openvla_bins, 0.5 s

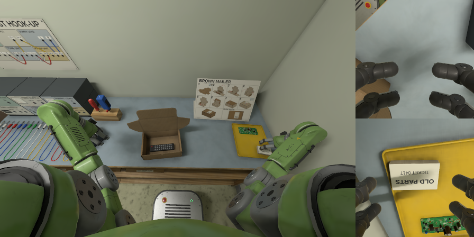R 559 175 734, 3 46 89, -98 -15 11, 88, tips 18 -52 147, 18 52 147, -18 52 147, -18 -52 147. L -410 102 661, 13 49 86, -77 -49 40, 34, tips 18 25 131, 18 -25 131, -18 -25 130, -18 25 130. Base. Camera 777, 0 -58 -81

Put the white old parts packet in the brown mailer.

130 138 148 101 125 133 179 128 128 128 128 128 128 128 128 128 128 128 128 128 128 128 128 128 128 70 128 128 128 128 128 128 128 128 128 128 128 128 128 128 128
